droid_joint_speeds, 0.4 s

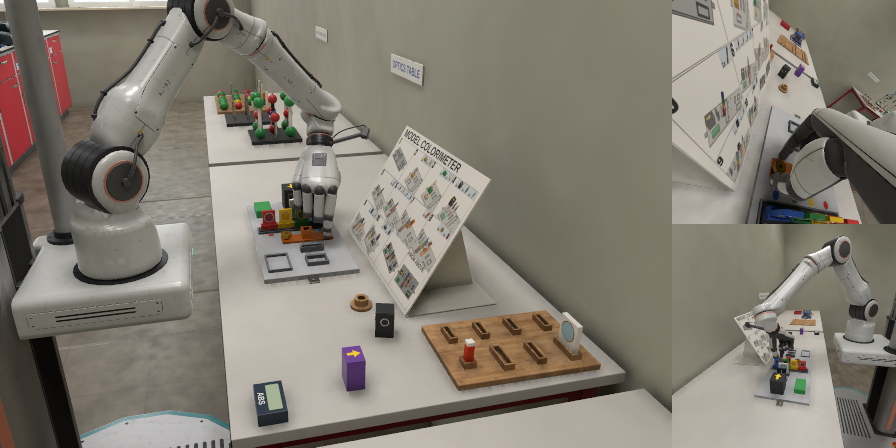R joints -37 36 95 -51 96 122, 506 210 40, -1 0 -100, -26 -96 0, 14, tips 21 42 178, 23 91 178, 9 64 99, -14 58 89, -30 58 80. Torso joints 471. Base. Camera 245 -1022 592, 21 89 -40, 97 -23 -1

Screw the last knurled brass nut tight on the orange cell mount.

[0.00, 0.00, 0.00, 0.00, 0.00, 0.00, 1.00, -0.040, 0.026, -0.002, 0.041, -0.025, -0.002, 0.000, 0.000, 0.000, 0.000, 0.000, 0.000, 0.000, 0.000, 0.000, 0.000, 0.000, 0.000, 0.000]
